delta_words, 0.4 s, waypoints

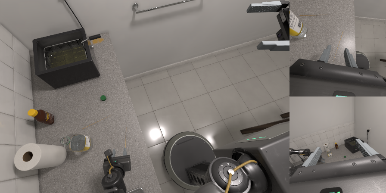R 293 269 301, -100 8 3, 3 -4 100, 110. L -110 762 10, -6 83 55, 99 -2 14, 42. Camera 915, 2 93 37, 100 -2 0

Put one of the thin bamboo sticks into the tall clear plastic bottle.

R right 0 L right 13 down 69 near 27 tipnear 3 ccw 3
